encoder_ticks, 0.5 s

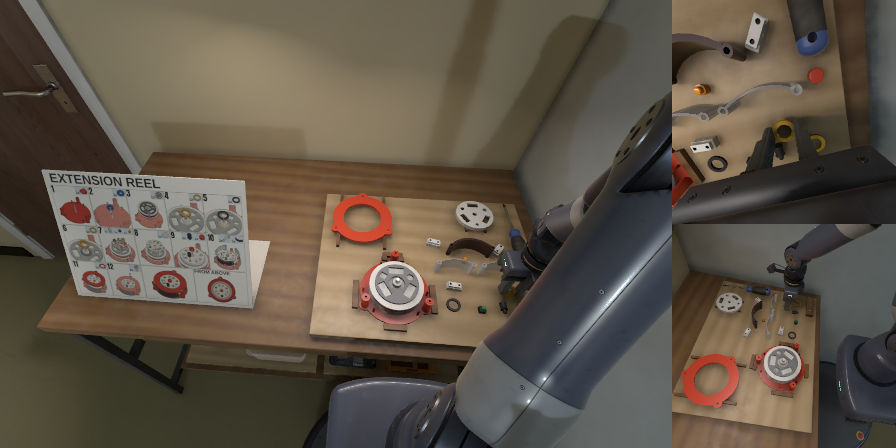R joints 33 39 103 0 38 -34, 388 -214 845, 0 0 -100, 0 -100 0, 29. Torso joints 491. Base. Camera 17 158 1511, 62 5 -78, 7 -100 0
2425,2487,3218,2050,2484,1666,29,491,0,0,2048

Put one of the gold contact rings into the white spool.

2328,2354,3273,2049,2563,1764,0,491,0,0,2048
